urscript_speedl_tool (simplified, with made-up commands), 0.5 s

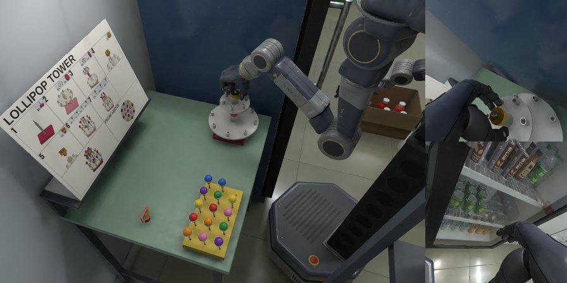R 551 842 885, 0 100 0, -66 0 75, 96, tips 15 -12 123, 21 106 124, 4 106 125, -13 107 122, -28 104 102. L 69 670 753, 1 100 -1, 72 -2 -69, 36, tips 15 -21 125, 24 -72 125, 6 -72 125, -10 -40 62, -22 -39 57. Base. Camera 1652, -1 78 63, 100 1 0

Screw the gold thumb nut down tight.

right: speedl(in_tool([0.000, 0.000, 0.000, 0.00, 0.00, 0.00]), a=5)
right: rq_move(0)
right: set_thumb([0.000, 0.000, 0.000])
right: set_index([0.000, 0.000, 0.000])
right: set_middle([0.000, 0.000, 0.000])
right: set_ring([0.000, 0.000, 0.000])
right: set_little([0.000, 0.000, 0.000])
left: speedl(in_tool([-0.002, -0.001, -0.001, 0.01, 0.00, -0.74]), a=5)
left: rq_move(161)
left: set_thumb([0.000, 0.000, 0.000])
left: set_index([0.000, 0.000, 0.000])
left: set_middle([0.000, 0.000, 0.000])
left: set_ring([0.000, 0.001, 0.008])
left: set_little([0.001, 0.001, 0.002])
set_base([0.000, 0.000, 0.000])
